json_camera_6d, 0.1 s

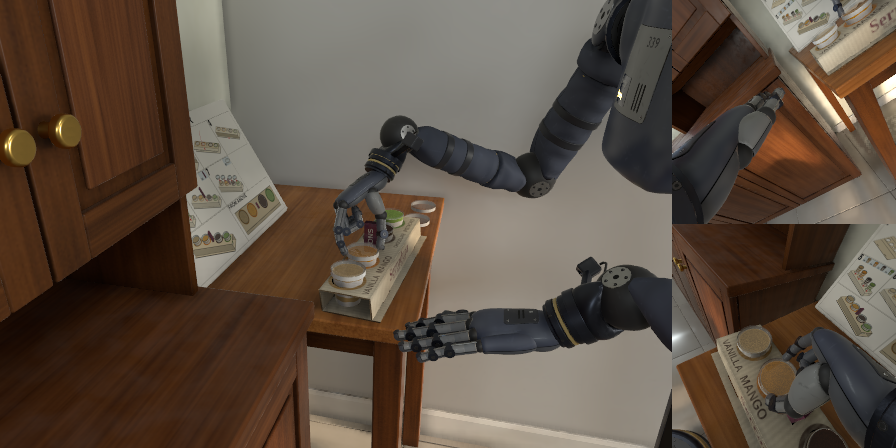R 47 39 983, 12 99 2, -96 12 -26, 35, tips 16 13 124, 15 81 125, 7 45 63, -10 43 56, -22 41 51. L 180 200 723, -29 84 46, 92 38 -12, 31, tips 55 -104 74, 27 -144 97, 4 -155 100, -18 -145 97, -40 -123 85. Base. Camera 1302, -1 -92 -40
{"right": {"position": [0.047, 0.039, 0.983], "rotation": [0.260, -0.015, -0.965, -0.958, 0.122, -0.260], "gripper": 0.035, "thumb": [0.016, 0.013, 0.124], "index": [0.015, 0.081, 0.125], "middle": [0.007, 0.045, 0.063], "ring": [-0.010, 0.043, 0.056], "little": [-0.022, 0.041, 0.051]}, "left": {"position": [0.180, 0.200, 0.723], "rotation": [0.277, -0.385, 0.880, 0.917, 0.381, -0.121], "gripper": 0.031, "thumb": [0.055, -0.104, 0.074], "index": [0.027, -0.144, 0.097], "middle": [0.004, -0.155, 0.100], "ring": [-0.018, -0.145, 0.097], "little": [-0.040, -0.123, 0.085]}, "base": [0.000, 0.000, 0.000]}

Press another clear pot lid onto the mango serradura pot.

{"right": {"position": [0.047, 0.033, 0.980], "rotation": [0.259, -0.014, -0.966, -0.958, 0.125, -0.259], "gripper": 0.020, "thumb": [0.014, 0.037, 0.120], "index": [0.017, 0.057, 0.122], "middle": [0.007, 0.044, 0.063], "ring": [-0.011, 0.042, 0.056], "little": [-0.021, 0.041, 0.051]}, "left": {"position": [0.179, 0.200, 0.723], "rotation": [0.277, -0.385, 0.880, 0.917, 0.381, -0.122], "gripper": 0.031, "thumb": [0.056, -0.104, 0.075], "index": [0.027, -0.144, 0.097], "middle": [0.004, -0.156, 0.100], "ring": [-0.018, -0.146, 0.097], "little": [-0.040, -0.122, 0.086]}, "base": [0.000, 0.000, 0.000]}
